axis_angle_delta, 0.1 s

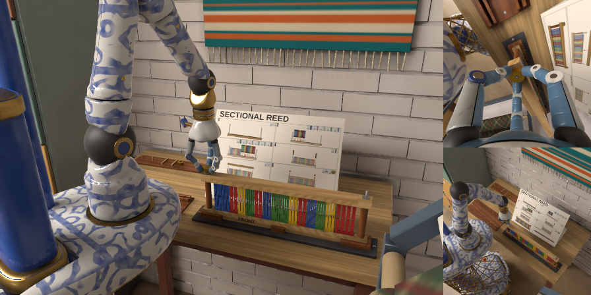R 352 -2 174, 0 -1 -100, 83 -55 1, 21, tips 0 -19 146, 16 8 145, -16 10 146. Base. Camera -354 -722 664, 67 63 -39, 67 -74 -3

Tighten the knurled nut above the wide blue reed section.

position: 0.0 0.0 0.0; rotation: -0.02 -0.01 -1.00 27.5; gripper: 0.6; thumb: 0.0 0.9 -0.4; index: -1.1 -0.5 -0.5; middle: 1.0 -0.8 -0.6
base: 0.0 0.0 0.0
